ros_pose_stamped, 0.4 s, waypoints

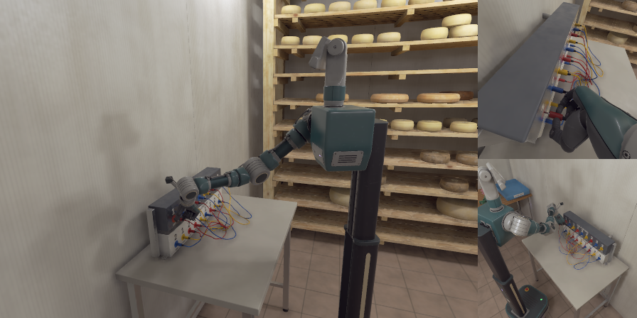R 666 -74 155, 48 2 -88, -40 -89 -24, 2, tips 17 34 107, 19 57 108, 6 45 65, -10 42 58, -21 41 52. Base. Camera 411 1027 733, -1 -96 -27, -100 1 -2
pose: {position: {x: 0.6662, y: -0.0736, z: 0.1548}, orientation: {x: -0.941, y: 0.228, z: -0.240, w: 0.068}}
gripper: {position: 0.0019}
thumb: {thumb_x: 0.0174, thumb_y: 0.0339, thumb_z: 0.1066}
index: {index_x: 0.0187, index_y: 0.0570, index_z: 0.1081}
middle: {middle_x: 0.0065, middle_y: 0.0447, middle_z: 0.0646}
ring: {ring_x: -0.0102, ring_y: 0.0418, ring_z: 0.0581}
little: {little_x: -0.0215, little_y: 0.0410, little_z: 0.0523}
base: {forward: 0.0000, left: 0.0000, turn_left: 0.000}

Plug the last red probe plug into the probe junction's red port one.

pose: {position: {x: 0.6682, y: -0.0744, z: 0.1549}, orientation: {x: -0.941, y: 0.228, z: -0.239, w: 0.069}}
gripper: {position: 0.0006}
thumb: {thumb_x: 0.0180, thumb_y: 0.0381, thumb_z: 0.1051}
index: {index_x: 0.0195, index_y: 0.0525, index_z: 0.1059}
middle: {middle_x: 0.0065, middle_y: 0.0447, middle_z: 0.0641}
ring: {ring_x: -0.0104, ring_y: 0.0418, ring_z: 0.0582}
little: {little_x: -0.0211, little_y: 0.0411, little_z: 0.0522}
base: {forward: -0.0001, left: 0.0000, turn_left: 0.000}
